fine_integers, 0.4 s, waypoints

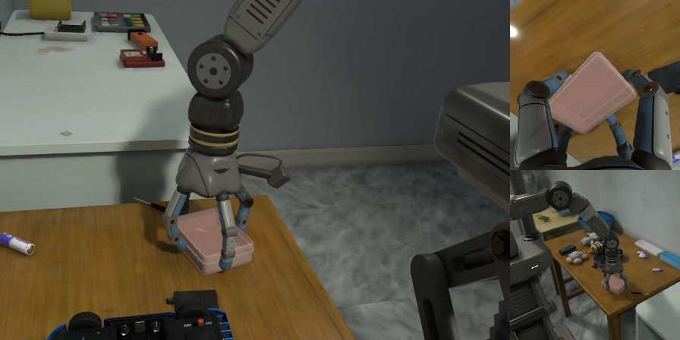R 200 421 22, -2 6 -100, -29 96 6, 74, tips 0 -57 123, 58 0 124, 0 30 124, -58 0 124. Camera -399 555 420, 85 -28 -44, -27 -96 8
19991,42071,2206,4539,-30968,-901,7365,0,-5732,12336,5845,0,12408,0,2972,12383,-5760,0,12385

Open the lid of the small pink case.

19935,42052,1961,4541,-30992,-584,5583,0,-1844,11525,906,0,11416,0,-1143,9654,-775,0,11284
